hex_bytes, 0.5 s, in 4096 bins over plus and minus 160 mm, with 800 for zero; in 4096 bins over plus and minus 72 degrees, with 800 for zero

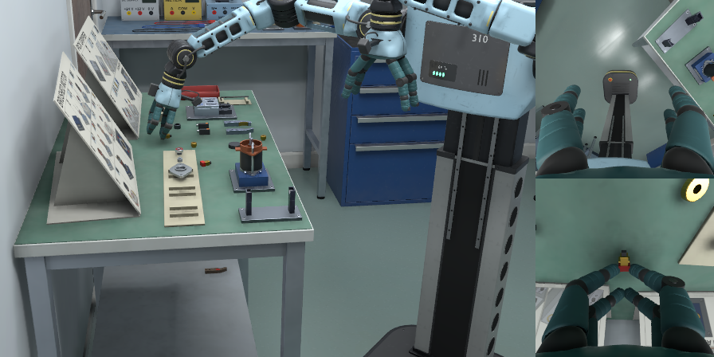R -291 624 1758, -33 94 -8, 23 0 -97, 10, tips 19 -14 130, 19 13 131, -19 6 128, -19 -7 128. L 228 384 1310, 0 100 0, -80 0 60, 112, tips 19 66 131, 19 -66 131, -19 -66 131, -19 66 131. Base. Camera 657, 1 40 92, 100 -2 0

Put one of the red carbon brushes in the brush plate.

7D4800784800800800FFF8007F47FF80081A80980080D7FE800800800800800800800800800000800800800800800800800800800800800800800800800
